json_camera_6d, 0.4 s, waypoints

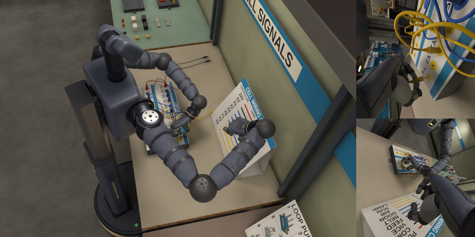R 245 80 1327, 14 41 90, -82 -47 34, 13, tips 18 27 107, 18 67 107, 7 43 74, -10 40 66, -22 39 60. L 3 110 1572, 1 97 23, 100 -2 3, 1, tips 18 -34 106, 19 -55 107, 7 -45 62, -10 -43 55, -22 -42 51. Base. Camera 1385, 1 -61 -79
{"right": {"position": [0.245, 0.080, 1.327], "rotation": [-0.558, 0.783, -0.274, -0.819, -0.466, 0.336], "gripper": 0.013, "thumb": [0.018, 0.027, 0.107], "index": [0.018, 0.067, 0.107], "middle": [0.007, 0.043, 0.074], "ring": [-0.010, 0.040, 0.066], "little": [-0.022, 0.039, 0.060]}, "left": {"position": [0.003, 0.110, 1.572], "rotation": [-0.037, -0.225, 0.974, 0.999, -0.022, 0.033], "gripper": 0.001, "thumb": [0.018, -0.034, 0.106], "index": [0.019, -0.055, 0.107], "middle": [0.007, -0.045, 0.062], "ring": [-0.010, -0.043, 0.055], "little": [-0.022, -0.042, 0.051]}, "base": [0.000, 0.000, 0.000]}

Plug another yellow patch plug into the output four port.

{"right": {"position": [0.245, 0.080, 1.327], "rotation": [-0.558, 0.783, -0.274, -0.818, -0.466, 0.336], "gripper": 0.013, "thumb": [0.018, 0.027, 0.107], "index": [0.017, 0.068, 0.107], "middle": [0.007, 0.043, 0.074], "ring": [-0.010, 0.040, 0.066], "little": [-0.022, 0.039, 0.060]}, "left": {"position": [0.001, 0.117, 1.573], "rotation": [-0.037, -0.223, 0.974, 0.999, -0.023, 0.033], "gripper": 0.001, "thumb": [0.018, -0.042, 0.103], "index": [0.020, -0.048, 0.103], "middle": [0.007, -0.045, 0.062], "ring": [-0.010, -0.043, 0.055], "little": [-0.021, -0.041, 0.052]}, "base": [0.000, 0.000, 0.000]}
